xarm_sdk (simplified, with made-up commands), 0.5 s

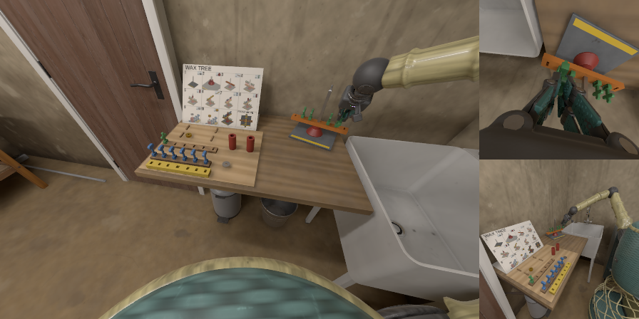R 705 -462 164, 55 -32 -77, 50 86 1, 7. Base. Camera 132 -6 478, 72 -4 -69, -6 -100 0
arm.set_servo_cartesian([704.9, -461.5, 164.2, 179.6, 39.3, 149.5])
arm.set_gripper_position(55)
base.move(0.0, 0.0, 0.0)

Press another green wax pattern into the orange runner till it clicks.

arm.set_servo_cartesian([732.6, -521.8, 140.6, 179.9, 39.8, 144.0])
arm.set_gripper_position(2)
